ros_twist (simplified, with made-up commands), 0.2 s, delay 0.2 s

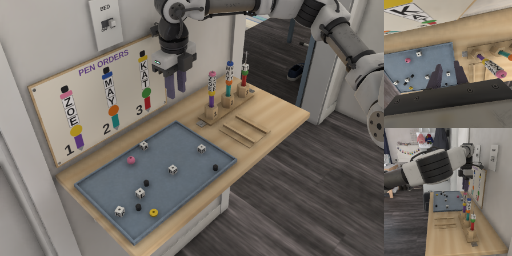R 730 147 141, -1 -1 -100, 3 -100 1, 29. Camera 170 684 670, 52 -56 -65, -73 -68 -1

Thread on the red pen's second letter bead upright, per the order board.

twist: {linear: {x: 0.023, y: 0.191, z: -0.119}, angular: {x: 0.00, y: 0.00, z: 0.00}}
gripper: {position: 0.029}
